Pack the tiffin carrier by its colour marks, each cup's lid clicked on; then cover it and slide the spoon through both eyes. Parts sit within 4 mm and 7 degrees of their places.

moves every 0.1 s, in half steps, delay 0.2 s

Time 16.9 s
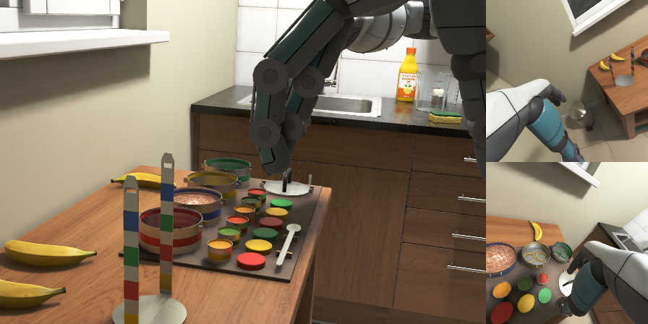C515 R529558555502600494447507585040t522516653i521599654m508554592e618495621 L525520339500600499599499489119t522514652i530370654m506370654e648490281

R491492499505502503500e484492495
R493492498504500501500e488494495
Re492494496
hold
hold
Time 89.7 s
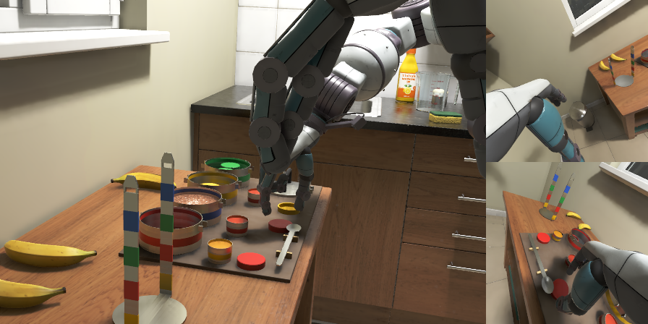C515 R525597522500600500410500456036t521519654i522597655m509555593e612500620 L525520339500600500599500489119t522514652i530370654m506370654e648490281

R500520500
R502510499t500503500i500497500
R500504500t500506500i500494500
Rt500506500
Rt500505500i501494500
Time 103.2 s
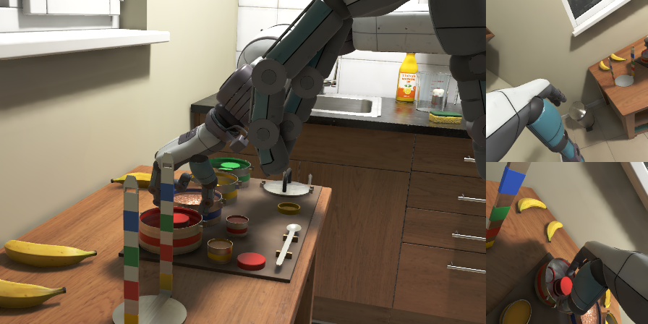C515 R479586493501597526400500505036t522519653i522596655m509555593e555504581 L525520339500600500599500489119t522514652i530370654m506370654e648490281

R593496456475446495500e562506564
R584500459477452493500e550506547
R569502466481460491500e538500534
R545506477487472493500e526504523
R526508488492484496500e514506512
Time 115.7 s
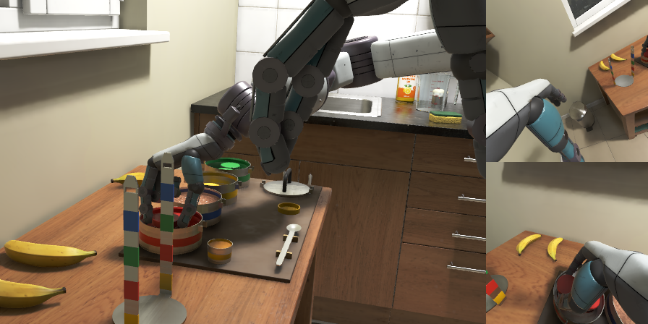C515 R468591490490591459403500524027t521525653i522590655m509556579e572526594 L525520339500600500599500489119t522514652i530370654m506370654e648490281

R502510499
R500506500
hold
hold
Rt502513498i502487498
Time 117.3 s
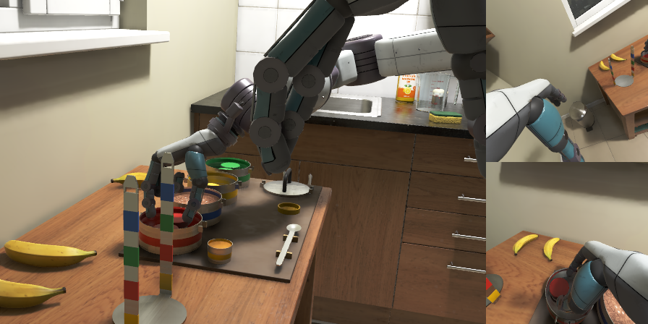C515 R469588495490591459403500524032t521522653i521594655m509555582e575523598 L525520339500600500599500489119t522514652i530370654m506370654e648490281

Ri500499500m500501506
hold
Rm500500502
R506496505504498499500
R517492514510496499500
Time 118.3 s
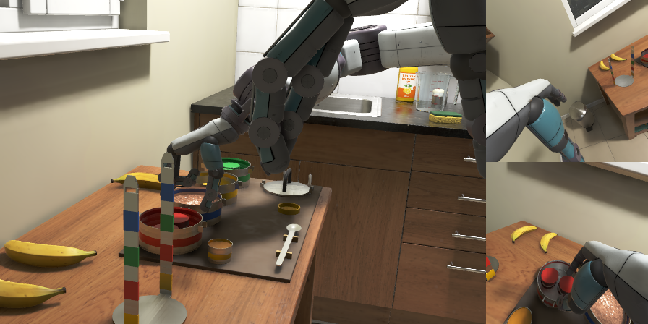C515 R479586503495597478402498518031t521522653i521594655m509554592e577518601 L525520339500600500599500489119t522514652i530370654m506370654e648490281

R595498575563484493500i500501500e521468519
R599502574563484493500e520476517
R599502574563484495500e519482515
R599504574562484497500e521488514
R599506574561484500500e523496514
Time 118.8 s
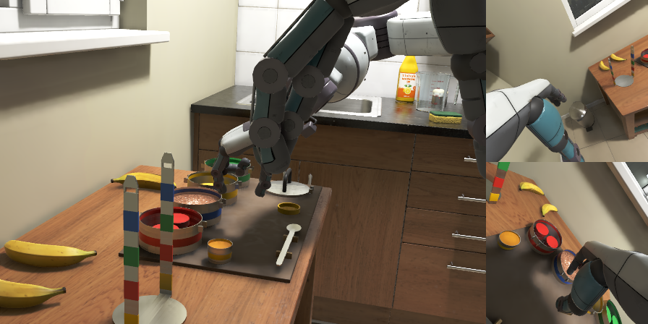C515 R508585528498592538400498500036t521519653i521597654m509554593e586508607 L525520339500600500599500489119t522514652i530370654m506370654e648490281

R591506568557484501500e523504512
R577508559549488501500e520508510
R555510541536492501500
R535512525523496501500
R516510512513498500500
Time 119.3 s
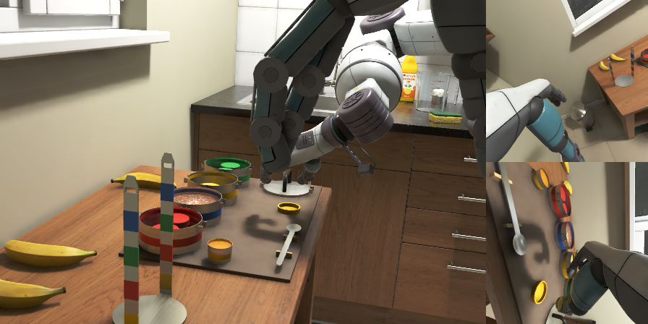C515 R530586546490566574401499487036t521519653i521597654m509554593e593509611 L525520339500600500599500489119t522514652i530370654m506370654e648490281

R504508505
hold
R500502500
hold
hold
hold
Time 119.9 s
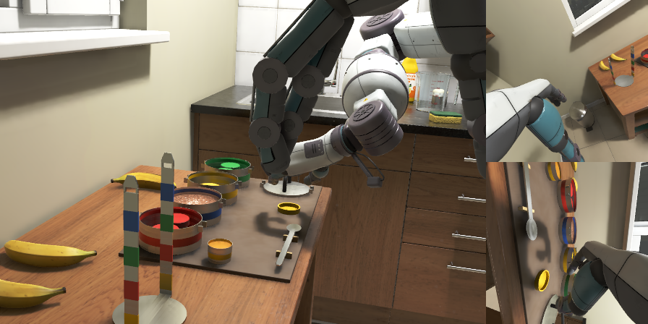C515 R532588548489562578401500486036t521519653i521597654m509554593e593510611 L525520339500600500599500489119t522514652i530370654m506370654e648490281

R500506500
R503514501
R503528501
R500538500e489514493
R500548500e487518492
R500550500e489522491
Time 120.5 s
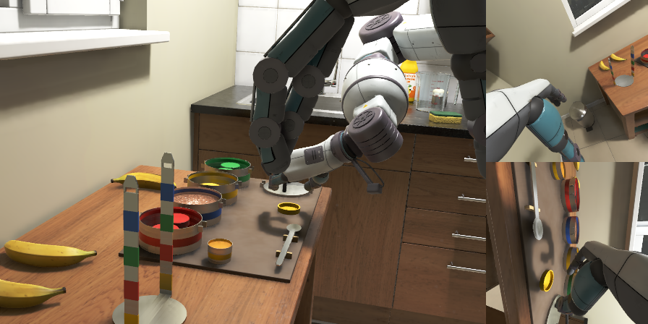C515 R532592548489562578401500486036t521519653i521597654m509554593e592512611 L525520339500600500599500489119t522514652i530370654m506370654e648490281

R500542500e491520492
R502530499e494514494
R502518499
R499508498
hold
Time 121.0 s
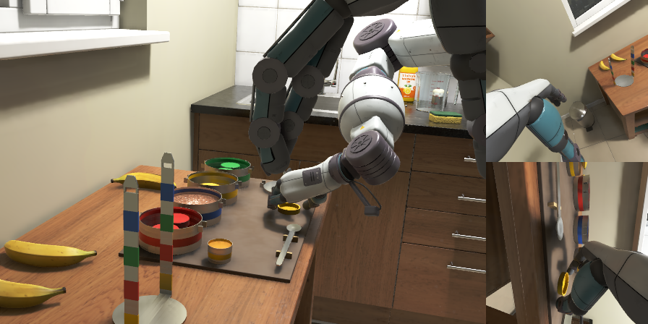C515 R532603548489562578401500486036t521519653i521597654m509554593e589517609 L525520339500600500599499489119t522514652i530370654m506370654e648490281

R500502500
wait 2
Rt501504500i500497500
Rt501508500i501493500
Rt501511500i501490500
Rt501502500i500498500
Rt501506499i501493499m500500498
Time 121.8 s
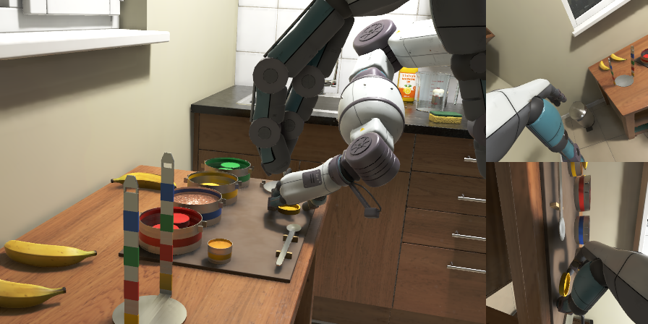C515 R532603548489562578401500486033t520521653i521595654m509554593e589517608 L525520339500600500599500489119t522514652i530370654m506370654e648490281

Rt502511498i502488498m500499496
Rt502513498i502486498
Rt502513498i502485498m500500496
Rt502513498m500500496
Rt502514498m500500496
Rm500500496
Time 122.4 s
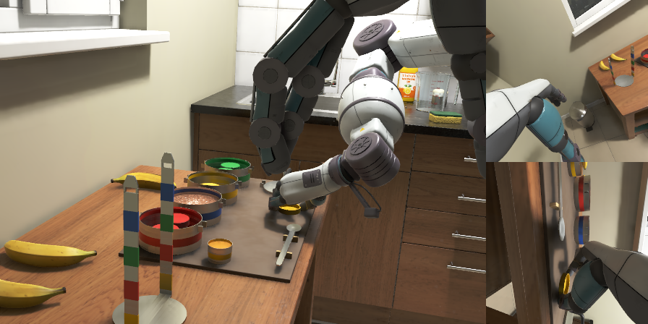C515 R532603548489562578401500486027t521525653i522592654m509554587e589517608 L525520339500600500599500489119t522514652i530370654m506370654e648490281

R500498500
R500490500m500500496
R498480501494502500500
R496470499485506500500
R491464499475512500500t501514497m500501498
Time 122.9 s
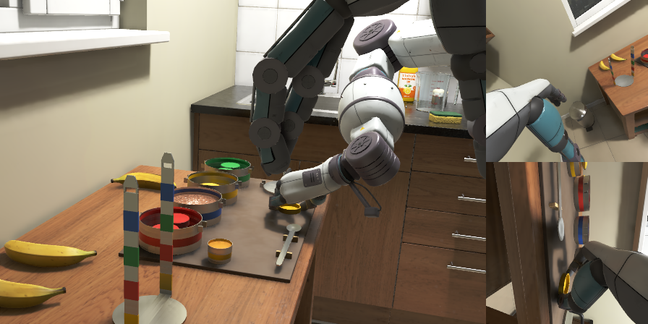C515 R532602548489562578401500486027t521525653i522592655m509554582e589517609 L525520339500600500599499489119t522514652i530370654m506370654e648490281

R487464498460518498500e546466525
R485470498449524497500
R485474498443526499500
R485482500440526504500
R486486502438526509500
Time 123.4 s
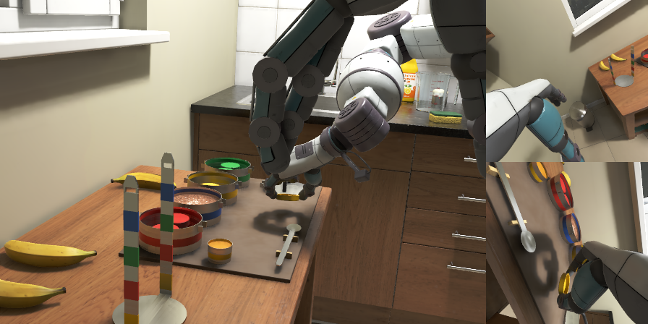C515 R529594546500585552400499502027t521525653i522592655m509555579e604509616 L525520339500600500599500489119t522514652i530370654m506370654e648490281

R488492502438528511500e586488527
R488496502439528513500e583488522
R489500499440526517500
R492506500441526521500
R492508500442526522500
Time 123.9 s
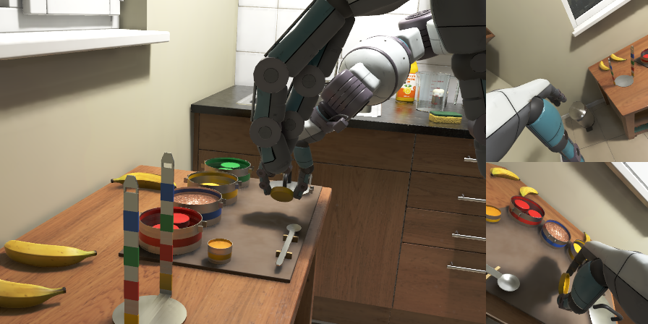C515 R526592543498600498404498529027t521525653i522592655m509555579e626507623 L525520339500600500599500489119t522514652i530370654m506370654e648490281

R493512498443526526500
R495514497446526529500
R497516497452524528500
R498518494456522526500
R498518492460522527500
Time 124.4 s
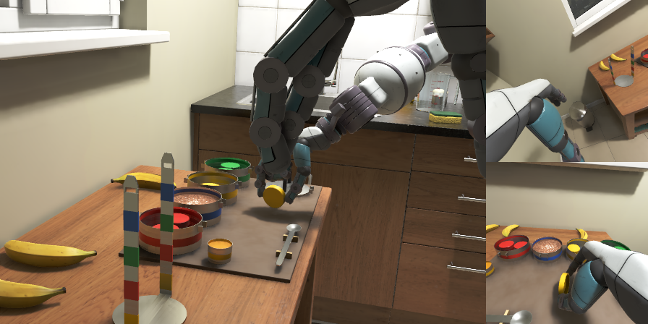C515 R522593541470583454415498552027t521525653i522592655m509555579e640509624 L525520339500600500599500489119t522514652i530370654m506370654e648490281

R497516490464520526500
R498512492472514519500
R501508496481508512500e499522496
R499504498490506507500e504518499
hold
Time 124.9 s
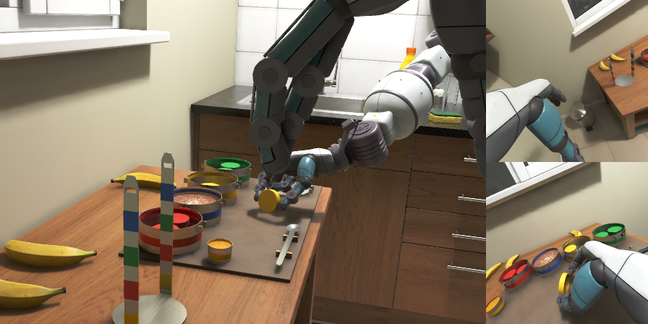C515 R520596538446557438424499566027t521525653i522592655m509555579e641514624 L525520339500600500599500489119t522514652i530370654m506370654e648490281

hold
hold
hold
R500504500t500513498m500501500
R500508500
R502514499t500511498i502487498e504514499
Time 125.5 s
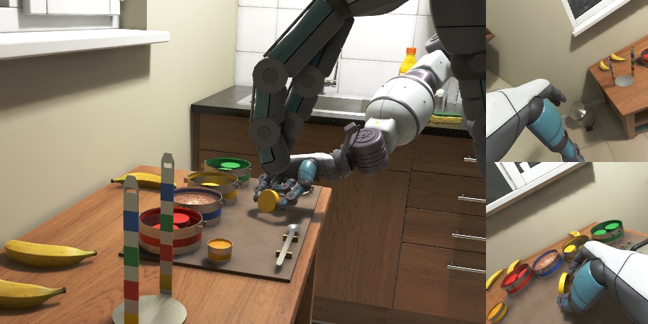C515 R520596538443554438426500567027t521525653i522592655m509555579e641516624 L525520339500600500599500489119t522514652i530370654m506370654e648490281

R503516501i502488498e508518498
R503514503
R501508504504500499500i501489498
R504506505508500493500t501511498
R506502505513500488500
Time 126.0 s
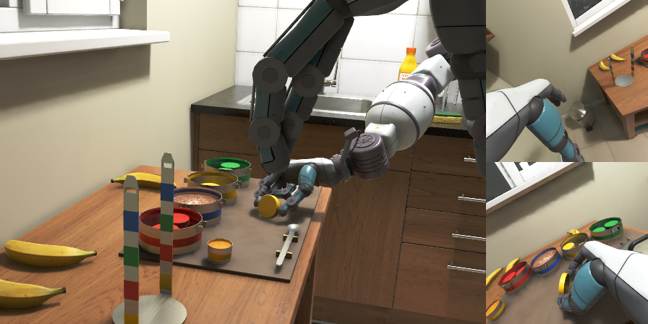C515 R520599538444554438426500567028t520525653i522591655m509556579e641518623 L525520339500600500599500489119t522514652i530370654m506370654e648490281

R504502505520500483500
R501502504524500478500
R501502502526500475500
R500502500526500477500
R500502500520500483500
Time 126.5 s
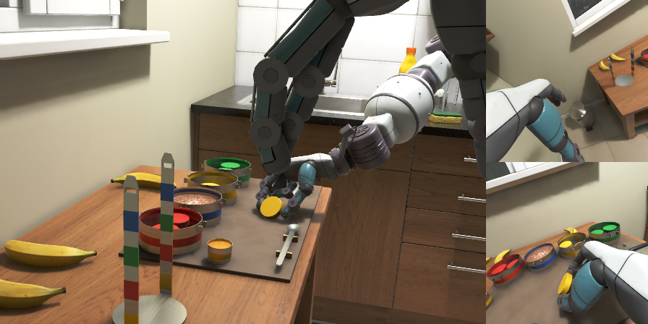C515 R522601540451569447426499567028t521525653i522591654m509556579e640517624 L525520339500600500599500489119t522514652i530370654m506370654e648490281

R500502500513500489500
R502502499506500494500
hold
R500500500
hold
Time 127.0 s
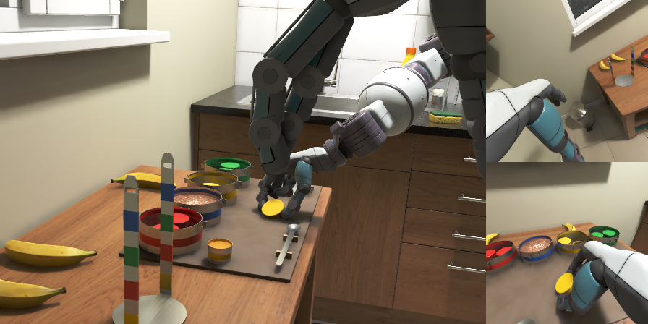C515 R522602541462583458426500567028t521525653i522591654m509556579e636517623 L525520339500600500599499489119t522514652i530370654m506370654e648490281

hold
Rt501505499i501495499
Rt501500500i500499500
Rt500499500i500501500
hold
Rt500499500i500501500
Ri500501500
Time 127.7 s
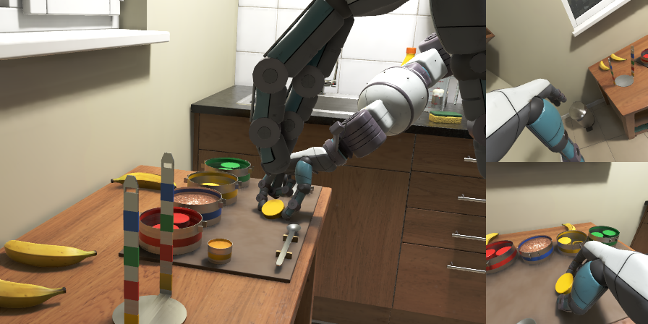C515 R522602541462583458426500567030t521523653i522592654m509556579e636517623 L525520339500600500599500489119t522514652i530370654m506370654e648490281

Rt500496500i500504500
hold
Ri500502500m500499504
Ri500501500m500499508
Rm500498509
